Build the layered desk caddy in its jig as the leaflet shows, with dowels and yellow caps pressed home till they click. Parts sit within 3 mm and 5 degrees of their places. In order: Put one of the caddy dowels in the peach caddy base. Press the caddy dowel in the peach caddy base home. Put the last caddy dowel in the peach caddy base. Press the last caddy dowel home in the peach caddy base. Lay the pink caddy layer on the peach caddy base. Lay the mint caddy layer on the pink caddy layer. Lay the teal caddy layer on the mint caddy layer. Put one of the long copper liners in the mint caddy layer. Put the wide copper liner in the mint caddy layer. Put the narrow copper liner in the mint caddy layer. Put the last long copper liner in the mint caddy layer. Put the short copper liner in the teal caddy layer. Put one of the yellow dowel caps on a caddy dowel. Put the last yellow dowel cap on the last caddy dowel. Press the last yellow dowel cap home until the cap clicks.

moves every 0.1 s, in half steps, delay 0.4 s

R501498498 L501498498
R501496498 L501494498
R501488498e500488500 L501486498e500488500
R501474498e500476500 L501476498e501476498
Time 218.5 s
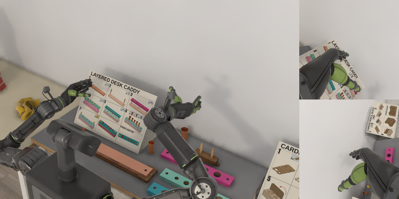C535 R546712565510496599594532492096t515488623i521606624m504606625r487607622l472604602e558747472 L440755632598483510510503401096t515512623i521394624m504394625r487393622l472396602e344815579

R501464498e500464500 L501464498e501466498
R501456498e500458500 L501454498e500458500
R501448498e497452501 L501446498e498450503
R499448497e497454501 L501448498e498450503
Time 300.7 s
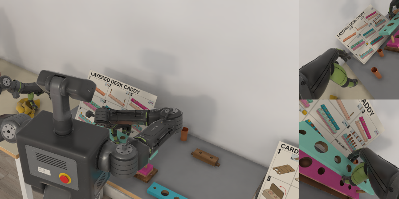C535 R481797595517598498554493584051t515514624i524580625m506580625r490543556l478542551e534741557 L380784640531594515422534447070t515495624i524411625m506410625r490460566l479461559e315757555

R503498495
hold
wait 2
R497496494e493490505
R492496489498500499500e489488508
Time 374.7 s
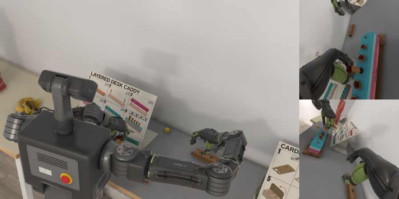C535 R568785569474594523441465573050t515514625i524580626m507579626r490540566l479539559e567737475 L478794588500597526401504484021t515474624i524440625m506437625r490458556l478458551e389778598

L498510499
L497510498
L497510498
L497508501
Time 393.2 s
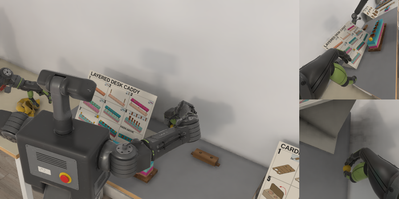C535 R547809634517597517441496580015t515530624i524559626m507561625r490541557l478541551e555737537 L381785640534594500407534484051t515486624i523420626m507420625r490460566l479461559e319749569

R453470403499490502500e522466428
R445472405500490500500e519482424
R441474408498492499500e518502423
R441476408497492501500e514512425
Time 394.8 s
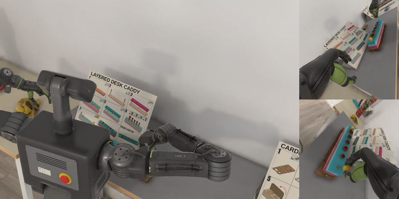C535 R511795567513597521423497563015t515530624i524559626m507561625r490542556l478542551e569731484 L381785640534594500407534484051t515486624i523420626m507420625r490460566l479461559e319749569

hold
R501502503499500502500
R501508507498500503500
R501510507499500506500t504523492i498487495m499489496r500501499
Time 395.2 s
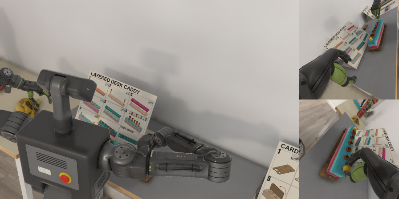C535 R511797567512597520422496563015t515530624i524559626m507561625r490542556l478542551e569732484 L381785640534594500407534484051t515486624i523420626m507420625r490460566l479461559e319749569

R500510504499500506500
R499508502
R500506500
R501504498
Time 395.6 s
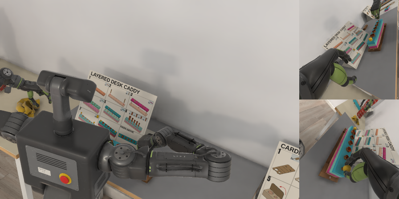C535 R510799568509598519422495563015t515530624i524559626m507561625r490542556l478542551e569732486 L381785640534594500407534484051t515486624i523420626m507420625r490460566l479461559e319749569

R501506498
R501506498
R501504498
R499502497
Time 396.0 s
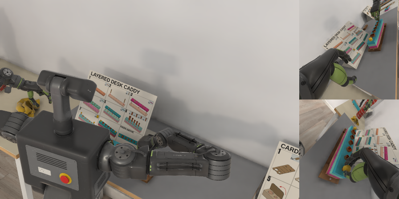C535 R510800568508598519422494563015t516530624i524559626m506561625r490543556l478542551e569733487 L381785640534594500407534484051t515486624i523420626m507420625r490460566l479461559e319749569

R500500496
hold
hold
hold
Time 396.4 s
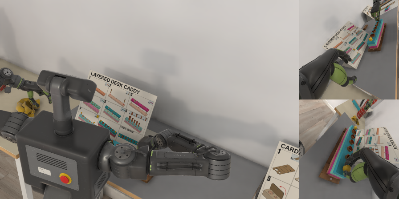C535 R510802569508598519422494563015t516530624i524559626m506561625r490543556l478542551e569733488 L381785640534594500407534484051t515486624i523420626m507420625r490460566l479461559e319749569

R501502498
R501506498
R501508498
R499508497
R500508496
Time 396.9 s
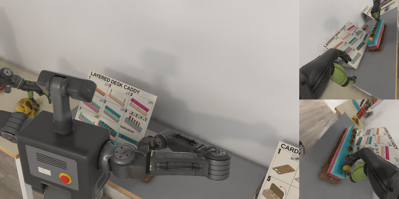C535 R510802568508598519422494563015t516530624i524559626m506561625r490543556l478542551e569733488 L381785640534594500407534484051t515486624i523420626m507420625r490460566l479461559e319749569

R501498498
hold
hold
hold
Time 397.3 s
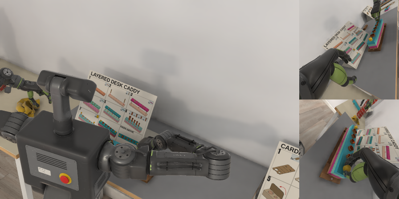C535 R510803568508598519422494563015t516530624i524558626m506561625r490543556l478542551e569733488 L381785640534594500407534484051t515486624i523420626m507420625r490460566l479461559e319749569

hold
hold
R500498496t501512497i498493498m500495498
Rt500501500i500499500m500499500
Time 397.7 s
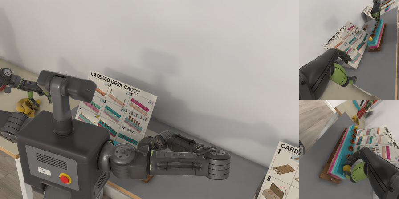C535 R510803569508598519422494563015t516530624i524559626m506561625r490543556l478542551e569733488 L381785640534594500407534484051t515486624i523420626m507420625r490460566l479461559e319749569

Rt500498500i500502500m500502500
R501498498t500496500i500504500m500504500
Rt500494499i500510499m500507499r500499502l500499502
R499496497t500495500m500506500r500497503l500499504
R499484497t499500500i500505500r500498506l500499503
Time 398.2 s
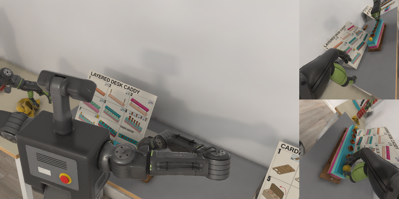C535 R510803568508598519422494563019t516527625i524560626m506562626r490543556l478542551e569733488 L381785640534594500407534484051t515486624i523420626m507420625r490460566l479461559e319749569

R502474497499500502500i499501500m500501500r500499504l501499505
R511476497495500509500i499499500
R519480495492498514500r500500502l501499504
R524490493489498519500r500500502l500500502
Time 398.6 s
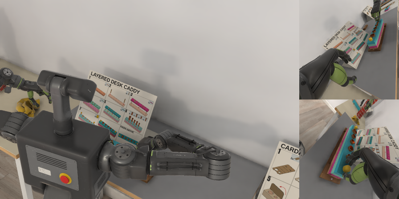C535 R510802568508598519422494563031t516523624i524569625m507569625r490540560l478540554e569733488 L381785640534594500407534484051t515486624i523420626m507420625r490460566l479461559e319749569

R526498494490498522500r500500502
R522502494493498517500r500500502l500500501
R515500494494498510500r500500502
R506498497
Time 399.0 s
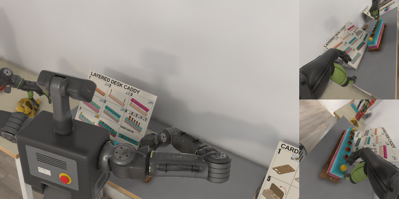C535 R514798567496599513423489563029t515525624i524568625m507569625r490540564l478539559e569733484 L381785640534594500407534484051t515486624i523420626m507420625r490460566l479461559e319749569

R501498498499500502500
hold
hold
hold
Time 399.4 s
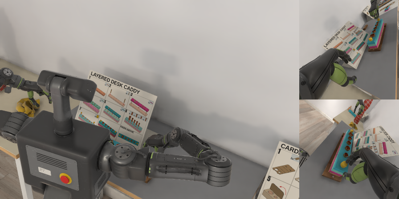C535 R516798567489599509423486562029t515525624i524568625m507569625r490540566l478539560e568734482 L381785640534594500407534484051t515486624i523420626m507420625r490460566l479461559e319749569

hold
R501502498
R499506497
R499508497
R501508498
R504510497
R504514497
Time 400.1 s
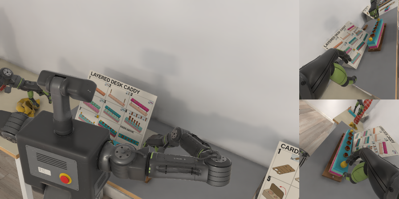C535 R516799567489599509423486562029t515525624i524568625m507569625r490540566l478539560e568734482 L381785640534594500407534484051t515486624i523420626m507420625r490460566l479461559e319749569

R504516497
R504520497
R506522497i500500501
R506526497
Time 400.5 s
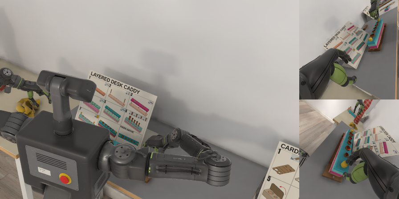C535 R516800567488599510423485562029t515525624i524569625m507569625r490540566l478539560e569735483 L380785640534594500407534484051t515486624i523420626m507420625r490460566l479461559e319749569

R506530497
R507534495
R509538496
R509542496i500501502
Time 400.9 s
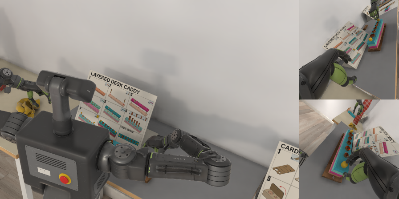C535 R516800567487599511424483562029t515525624i524568625m507569625r490540566l478539560e569735483 L380785639534594500407534484051t515486624i523420626m507420625r490460566l479461559e319749569

R503500502500500500500
hold
hold
Ri500499499
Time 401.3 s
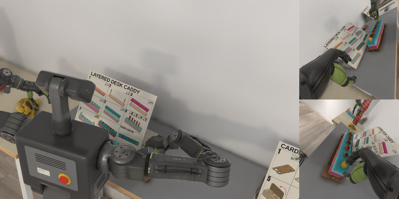C535 R516800567486598512424482562028t515525624i524568624m507569625r490540566l478539560e569735483 L380785639534594500407534484051t515486624i523420626m507420625r490460566l479461559e319749569

hold
hold
R502490497
R502482497
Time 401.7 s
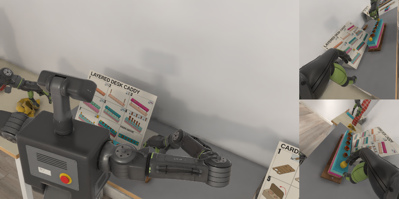C535 R516800568485598511424481562029t515525624i524569626m507569625r490540566l478539560e569736482 L381785640534594500407534484051t515486624i523420626m507420625r490460566l479461559e319749569

hold
hold
R499496497
hold
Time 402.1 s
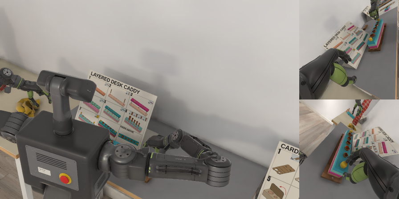C535 R516798568486598511424482562029t515525624i524568626m507569625r490540566l478539560e568735482 L381785640534594500407534484051t515486624i523420626m507420625r490460566l479461559e319749569

R501496498t500494500i500506500m500506500
R504488500500498500500t500487500i500513500m500513500
R511480501501496503500i500512500
R527476506502490508500
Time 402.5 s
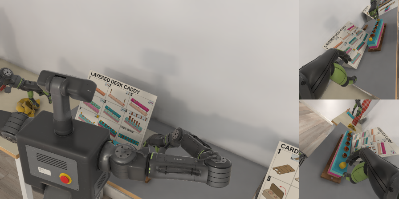C535 R516798568486598511424482562029t515525624i524568626m507569625r490540566l478539560e568735482 L381785640534594500407534484051t515486624i523420626m507420625r490460566l479461559e319749569

R545474509503484511500
R564472517503484511500
R573472520503486511500
R577472522503486511500
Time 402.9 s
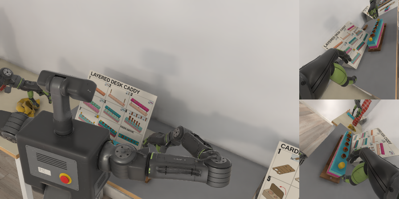C535 R518795568484598511423481560052t515513624i524580626m507581625r490540566l478539560e568735481 L381785640534594500407534484051t515486624i523420626m507420625r490460566l479461559e319749569

R573474520502488508500
R564478517501488507500e500492537
R552482513501488507500e500492537
R538486510502492505500e500496530
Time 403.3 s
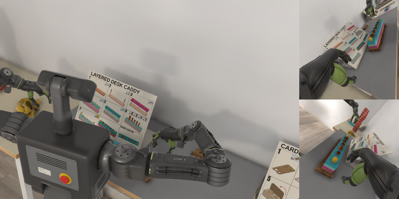C535 R532789572475596511418473551055t515512624i524581626m507582625r490540566l478539560e569735486 L381785640534594500407534484051t515486624i523420626m507420625r490460566l479461559e319749569

R525492505503494504500e499496522
R512494502e499496513
Re500500504
hold
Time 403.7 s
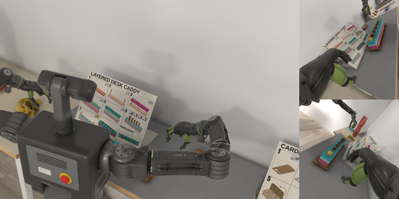C535 R545784577468594510416466542055t515512624i524581626m507582625r490540566l478539560e569734493 L381785640534594500407534484051t515486624i523420626m507420625r490460566l479461559e319749569

R499500497
hold
hold
R499500497
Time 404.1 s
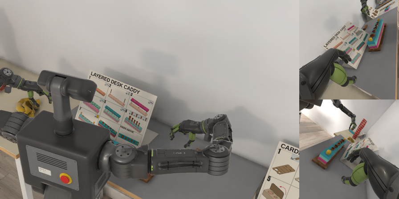C535 R547784577467594511415466541055t515512624i524581626m507582625r490540566l478539560e569734494 L381785640534594500407534484051t515486624i523420626m507420625r490460566l479461559e319749569

hold
R499500497
hold
hold
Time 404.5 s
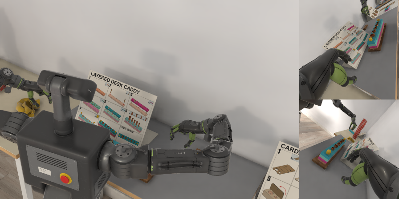C535 R547784577467594510415466541055t515512624i524581626m507582625r490540566l478539560e569734494 L381785640534594500407534484051t515486624i523420626m507420625r490460566l479461559e319749569

hold
hold
hold
hold
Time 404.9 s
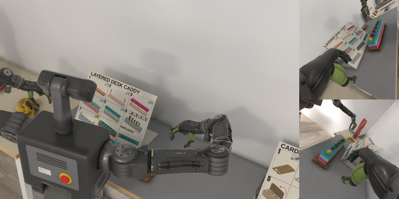C535 R547784577467594510415466541055t515512624i524581626m507582625r490540566l478539560e569734494 L381785640534594500407534484051t515486624i523420626m507420625r490460566l479461559e319749569

done
